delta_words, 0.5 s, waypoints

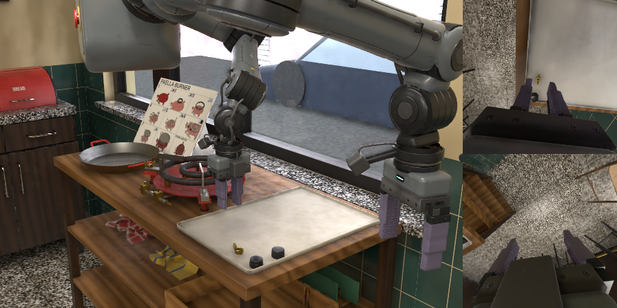R 260 367 716, 0 100 0, 30 0 -95, 94. L -9 503 1219, 0 100 0, 83 0 56, 32. Base. Camera 1484, 0 30 95, 100 1 0

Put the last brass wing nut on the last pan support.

R away 1 tipaway 0 L right 22 down 70 near 28 ccw 2 B500500500
